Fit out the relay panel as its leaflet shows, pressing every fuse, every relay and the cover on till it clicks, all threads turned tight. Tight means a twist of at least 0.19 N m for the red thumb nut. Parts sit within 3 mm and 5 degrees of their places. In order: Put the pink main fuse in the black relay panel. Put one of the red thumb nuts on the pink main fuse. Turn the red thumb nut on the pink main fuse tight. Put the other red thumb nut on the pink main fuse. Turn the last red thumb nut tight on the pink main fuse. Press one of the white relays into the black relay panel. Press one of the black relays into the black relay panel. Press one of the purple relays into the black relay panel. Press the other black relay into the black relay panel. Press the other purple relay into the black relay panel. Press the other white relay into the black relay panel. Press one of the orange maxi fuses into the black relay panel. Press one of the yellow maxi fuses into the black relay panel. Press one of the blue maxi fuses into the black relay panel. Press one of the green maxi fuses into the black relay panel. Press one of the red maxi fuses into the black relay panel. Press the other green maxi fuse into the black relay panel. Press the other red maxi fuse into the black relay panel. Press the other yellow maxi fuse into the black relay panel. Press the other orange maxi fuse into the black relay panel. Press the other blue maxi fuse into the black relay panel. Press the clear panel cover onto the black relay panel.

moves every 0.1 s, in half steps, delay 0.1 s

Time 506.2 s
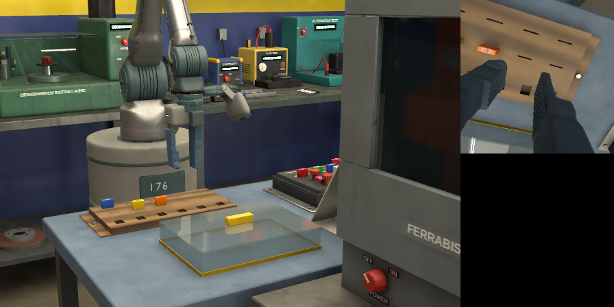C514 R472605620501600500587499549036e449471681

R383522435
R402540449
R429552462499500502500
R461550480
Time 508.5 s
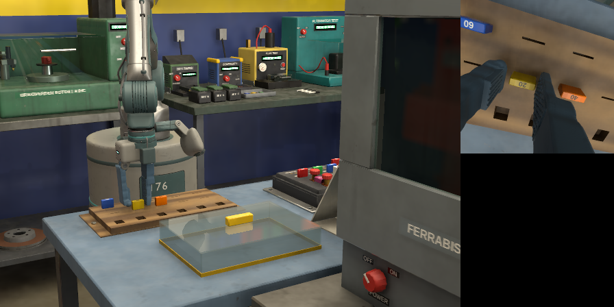C514 R450625608500600500587500549036e442482661

hold
hold
hold
hold
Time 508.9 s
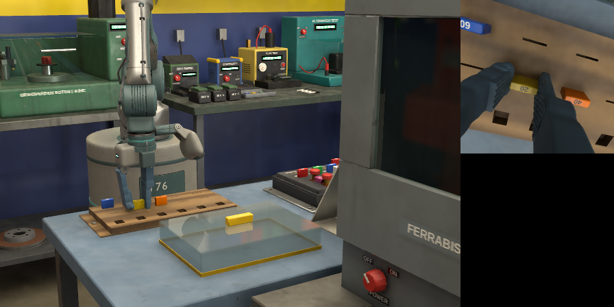C514 R450626608500600500587500549028e442482661

R501494503
R501472503
R502444504
R511418509
R525408517
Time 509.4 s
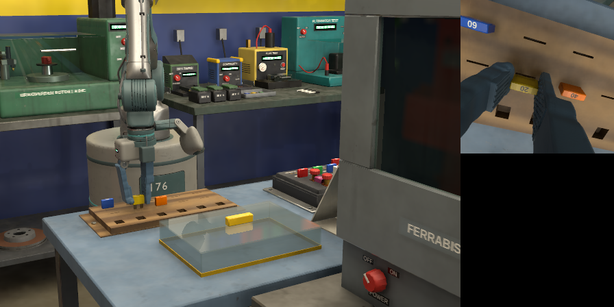C514 R450619609500600500587500549028e442478668

R558414531
R588432548
R610458561
R619480566
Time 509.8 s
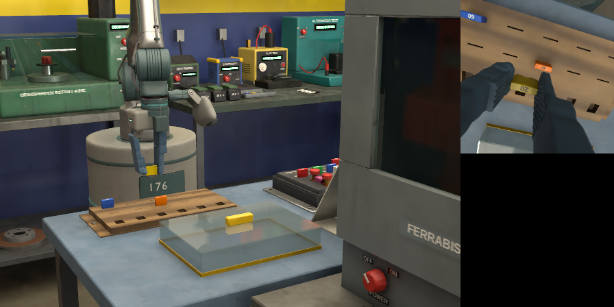C514 R463603615500600500588501548028e447471681

R624494566
R623500568
R623500568
R623500568
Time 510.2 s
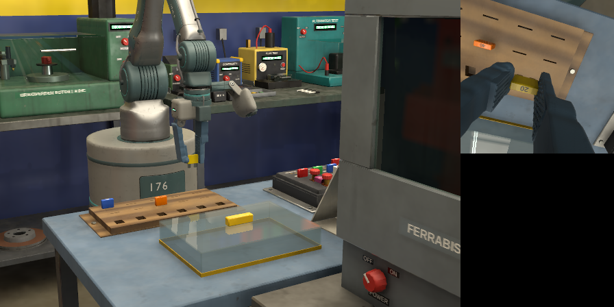C514 R487602628499600500588501548028e456470687

R623500568501500498500
R623500568
R623500568
R623500568
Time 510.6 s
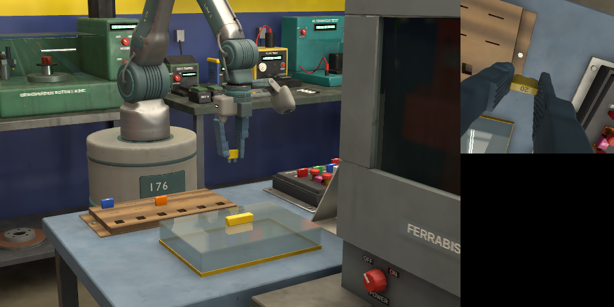C514 R512602641499600499588501548028e466472691

R623500568
R623500568
R624500566
R622500565
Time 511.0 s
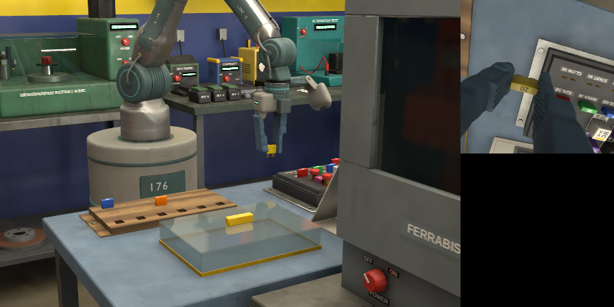C514 R537602655499600500588501548028e479476694

R619506566501498498500
R614516563
R595532552
R571542538
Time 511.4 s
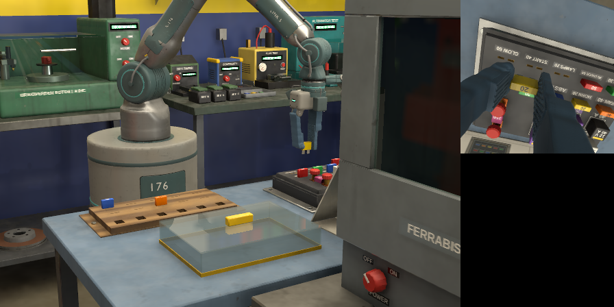C514 R561604667499600500587501549028e493484697

R538542522
R516532512
R502518504
hold
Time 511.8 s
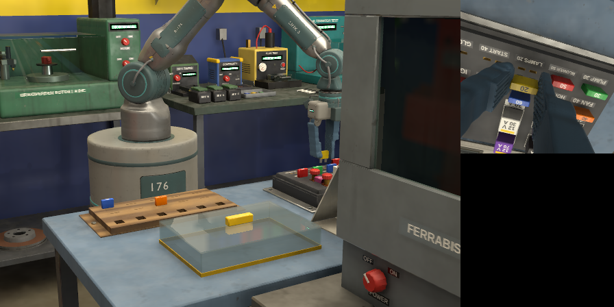C514 R569612671499600500587500549028e499488697

hold
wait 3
R494498499
hold
hold
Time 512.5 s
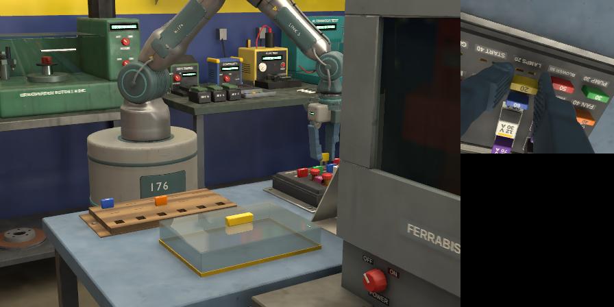C514 R568612671500600500587500549028e499488697

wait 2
R496500502
R495504504
R495506504
R496508502
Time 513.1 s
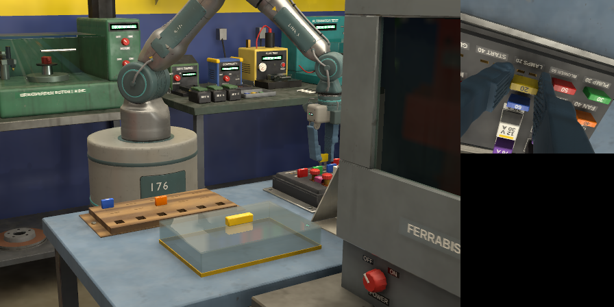C514 R568613671500600500587500549028e499489697

R497508501
R496510500
R497510501
R497510501
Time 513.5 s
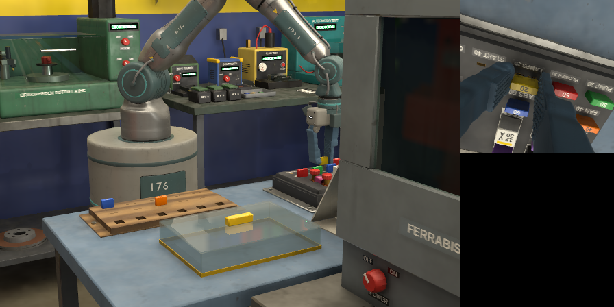C514 R568615671500600500587500549028e500490697

R497510501
R497514501
R497516501
R497518501
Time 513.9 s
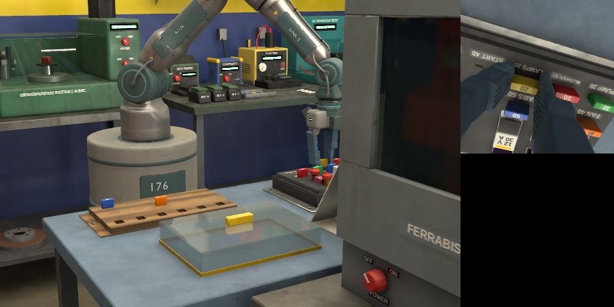C514 R568617671499600500587501549028e501490696

R497522501
R497518501
hold
hold
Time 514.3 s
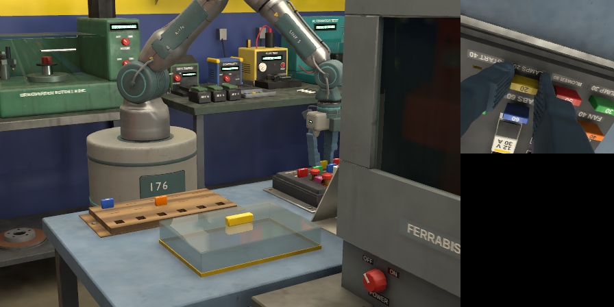C514 R568618671500600500587500549028e501491696

R497508501
R497500501500500500510
R496498502500500500508
hold
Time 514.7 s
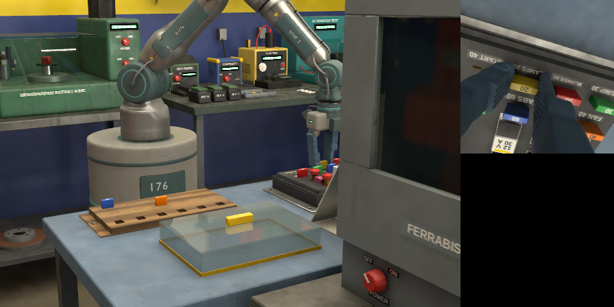C514 R568618671499600500587501549037e501491696

hold
R496496502
R497490501
R499480502
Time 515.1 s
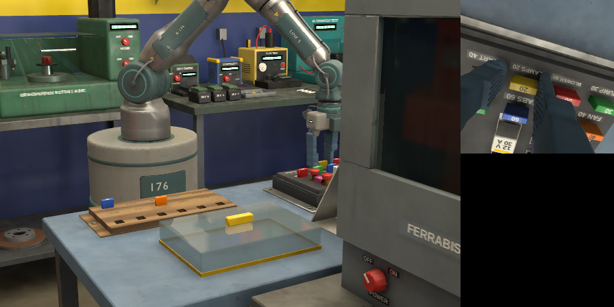C514 R568617672499600500587501549036e501490697

R499454502
R494434499
R466434483
R434452467
